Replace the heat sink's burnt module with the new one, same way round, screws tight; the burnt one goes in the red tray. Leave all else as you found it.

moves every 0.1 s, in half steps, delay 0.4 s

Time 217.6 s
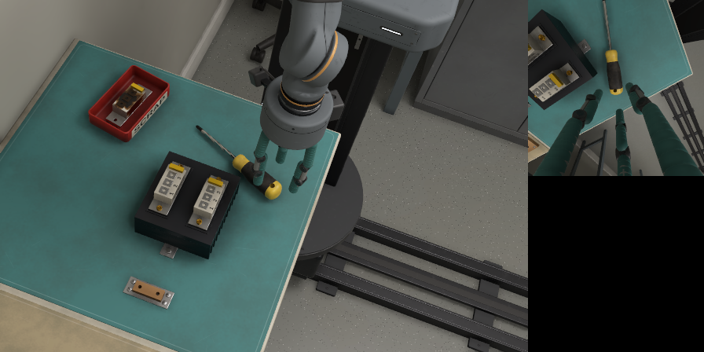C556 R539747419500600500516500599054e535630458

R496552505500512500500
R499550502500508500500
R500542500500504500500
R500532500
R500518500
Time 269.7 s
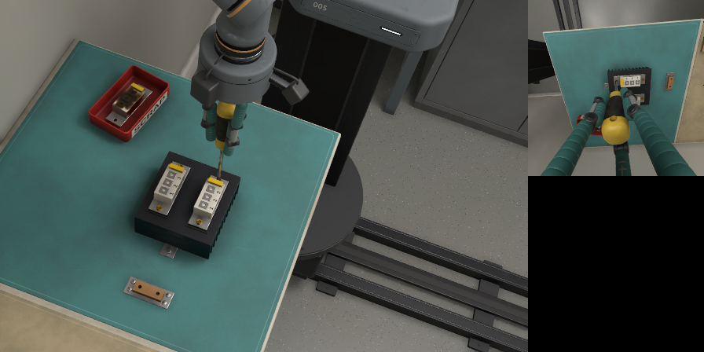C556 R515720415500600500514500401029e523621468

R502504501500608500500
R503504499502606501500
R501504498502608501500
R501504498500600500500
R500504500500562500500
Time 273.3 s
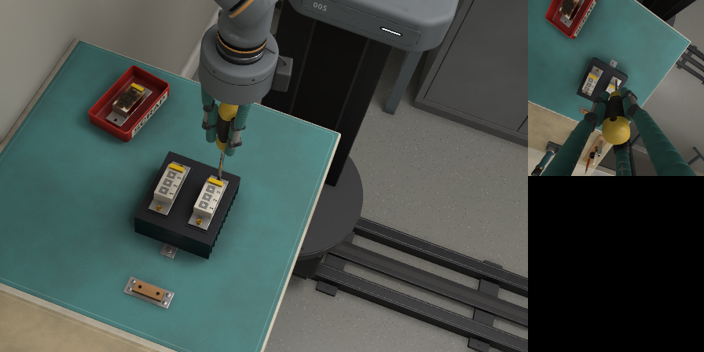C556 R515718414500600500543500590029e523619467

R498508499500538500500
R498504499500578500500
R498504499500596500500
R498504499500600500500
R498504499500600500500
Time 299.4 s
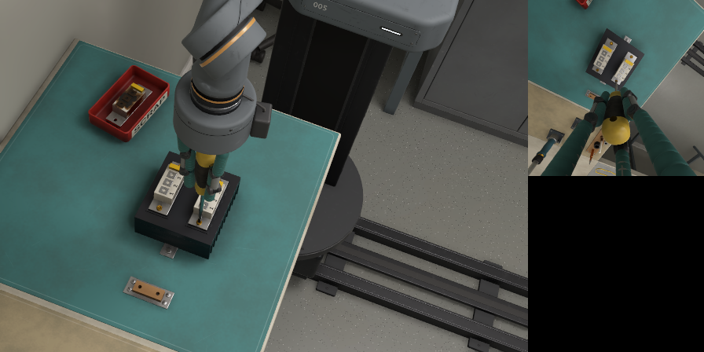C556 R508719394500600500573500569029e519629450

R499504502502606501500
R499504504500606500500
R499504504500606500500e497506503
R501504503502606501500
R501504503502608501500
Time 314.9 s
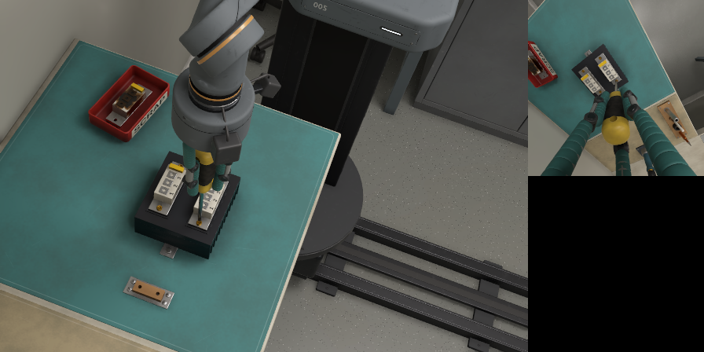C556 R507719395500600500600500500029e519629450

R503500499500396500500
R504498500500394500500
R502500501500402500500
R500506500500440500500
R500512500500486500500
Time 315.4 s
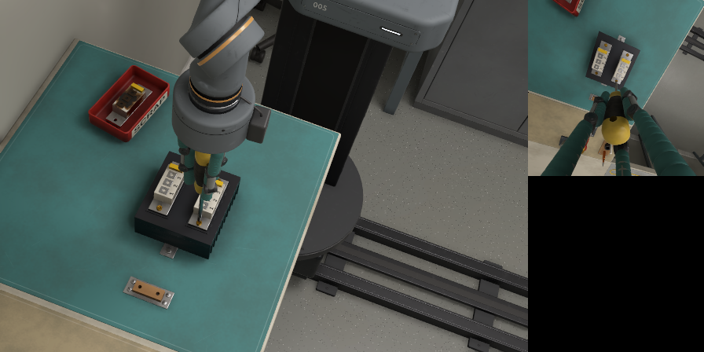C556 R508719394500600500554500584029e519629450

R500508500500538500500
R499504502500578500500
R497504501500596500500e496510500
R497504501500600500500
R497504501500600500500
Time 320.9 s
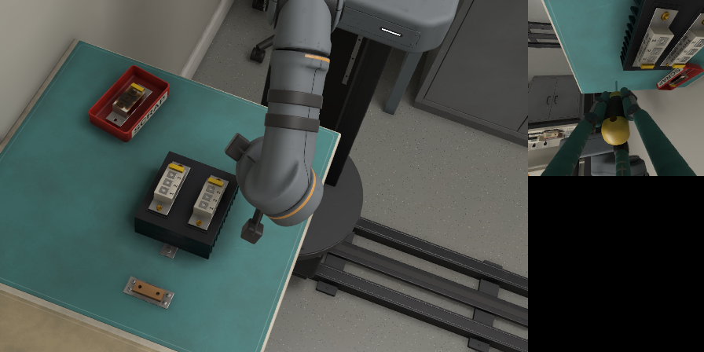C556 R531737416502576565413533464029e532653419

R499508480
R499510480497500501500
R498512478
R498514478
R499516476
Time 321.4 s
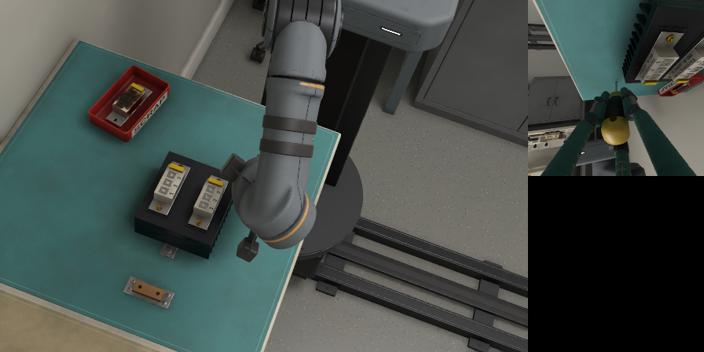C556 R531742412502575566412533465029e533659415

R497518475
R497518475
R496522471
R497526469
R496530466
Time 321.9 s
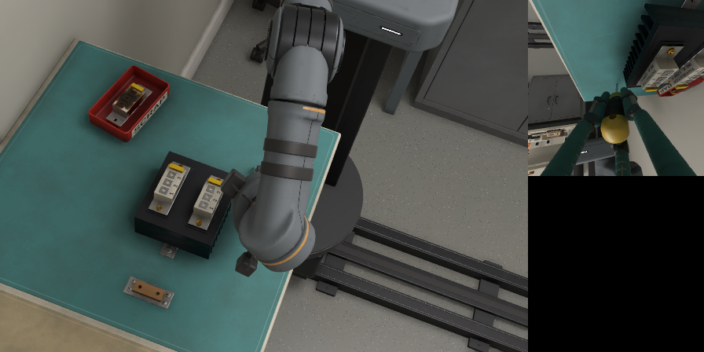C556 R531744409502572569412534467029e534664410

R497534464
R490536466
R485536468
R483536472
R484536474
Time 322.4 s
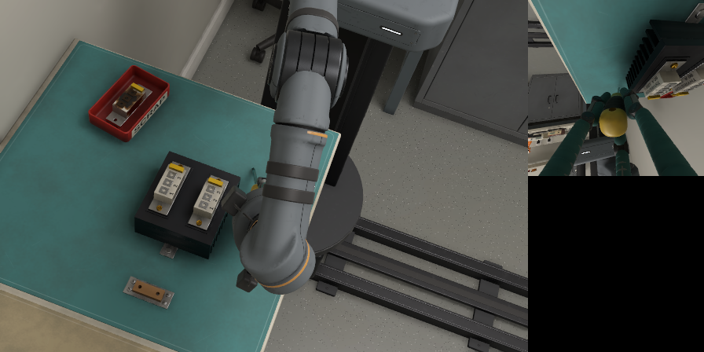C556 R532748405502571570412535468034e537671405

R484534481
R482534485
R484532487
R485532490
hold
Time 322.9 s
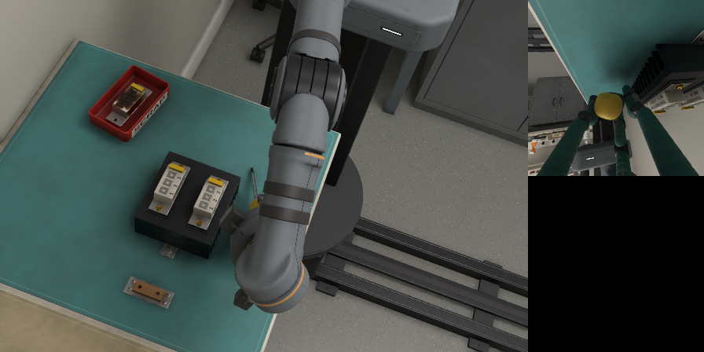C556 R532755400504573569412535469039e537678403

hold
R493506495
hold
R495506496494498500519
hold
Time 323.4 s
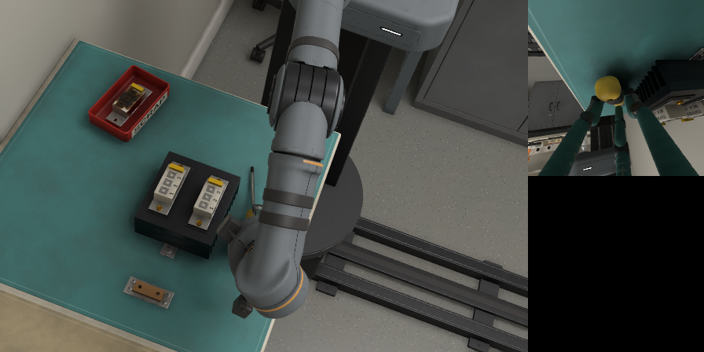C556 R531759399502574567412533466038e537680403

R495504496
R495500496
R496494494
R498474495
R501448498
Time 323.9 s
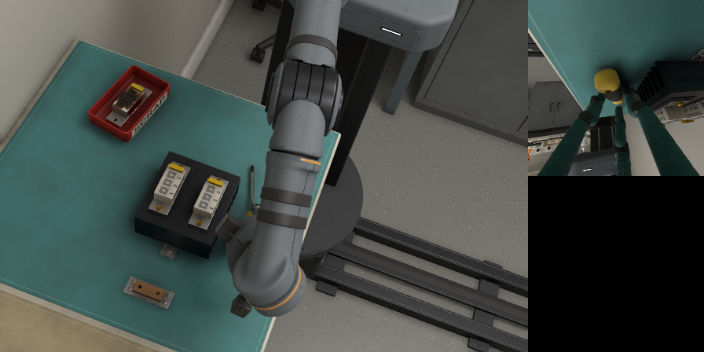C556 R531759399502575566412533465047e537680404

R500424500
R500414500498500499500
R500424500491500501500e493432529
R500438500482500502500
R498450499474500501500
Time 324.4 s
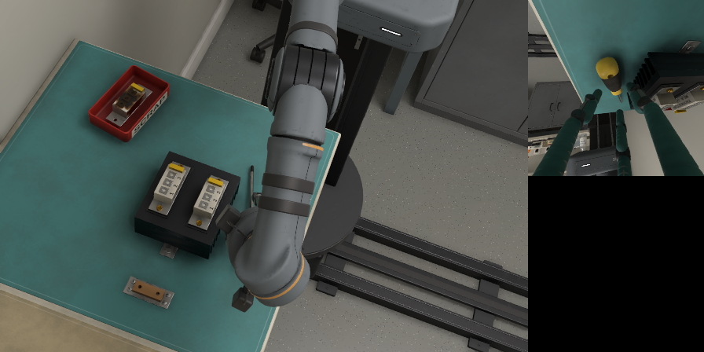C556 R530749399502577564412532464057e536670405

R499456497470500499500
R501460498470500499500
R503460499470500501500
R503460503468500500500
R503460508468500500500
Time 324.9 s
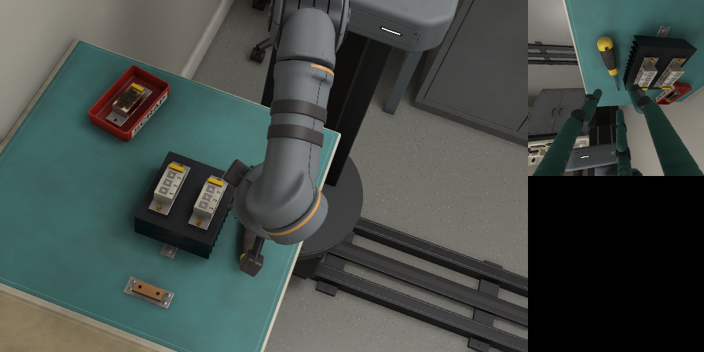C556 R530732398501588548412524458057e533650419

R505464515468502500500
R509472521470500499500
R511480528470500499500
R512488529472500500500
R510494519483500500500
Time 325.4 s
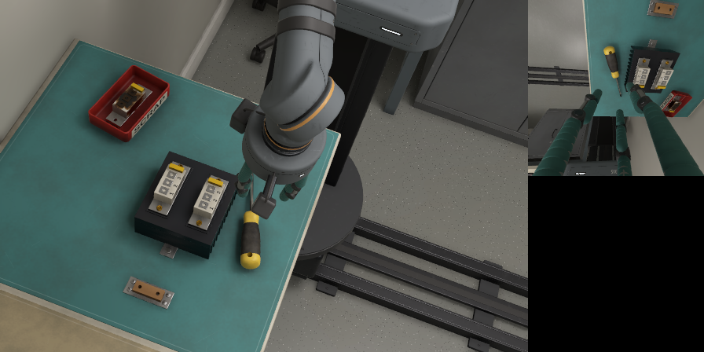C556 R531721400500598519412509453057e531633442

hold
hold
hold
R499500502
hold
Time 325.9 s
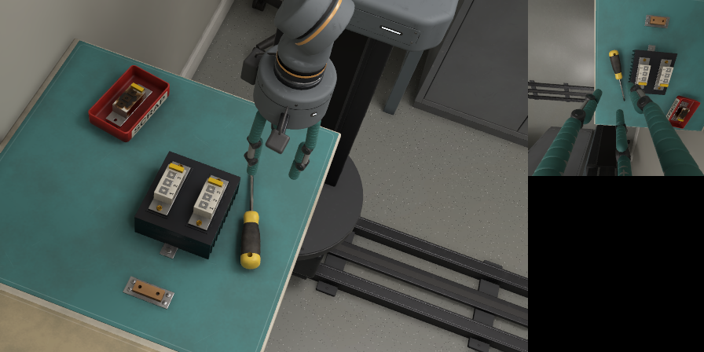C556 R533718405500600499412499452057e531625461

hold
hold
hold
hold
hold
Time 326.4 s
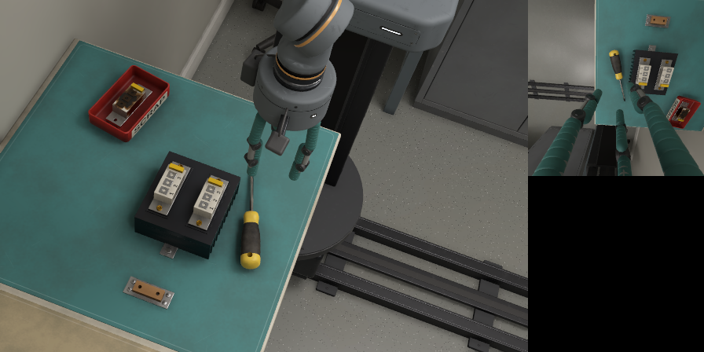C556 R533718405500600500412500452057e531625461

hold
hold
hold
hold
hold
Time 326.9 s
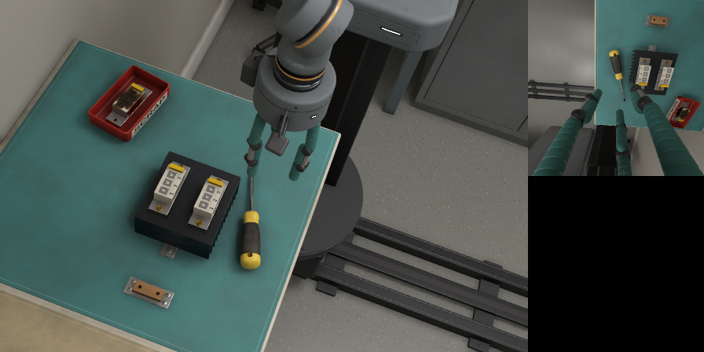C556 R533718405500600500412500452057e531625461

hold
hold
hold
hold
hold
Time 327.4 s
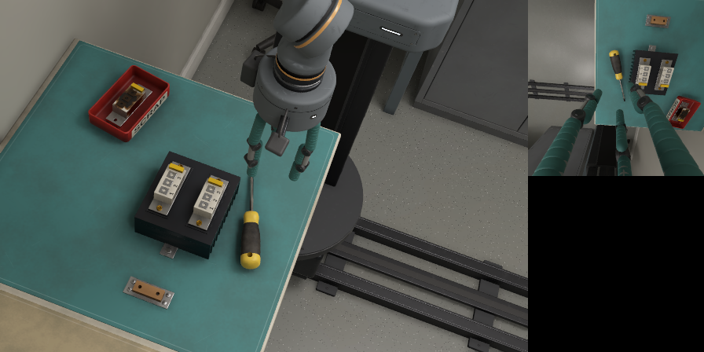C556 R533718405500600500412500452057e531625461

done
